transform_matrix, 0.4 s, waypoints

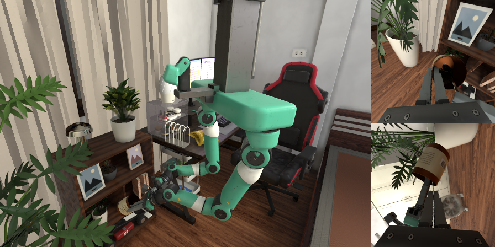R 361 -134 604, 79 58 -21, -34 12 -93, 2. L 437 -114 598, 75 -40 -53, -36 -91 19, 5. Base. Camera 456 708 1368, -32 -87 -37, -94 35 1
right matrix: 0.513 -0.335 0.790 0.361 -0.808 0.121 0.576 -0.134 -0.289 -0.934 -0.209 0.604; gripper: 0.002
left matrix: 0.563 -0.356 0.746 0.437 -0.044 -0.914 -0.403 -0.114 0.825 0.194 -0.530 0.598; gripper: 0.005
base: 0.000 0.000 0.000

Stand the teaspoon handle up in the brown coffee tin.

right matrix: 0.513 -0.335 0.790 0.361 -0.808 0.122 0.576 -0.133 -0.289 -0.934 -0.208 0.603; gripper: 0.022
left matrix: 0.563 -0.356 0.746 0.437 -0.043 -0.914 -0.403 -0.114 0.826 0.195 -0.529 0.598; gripper: 0.003
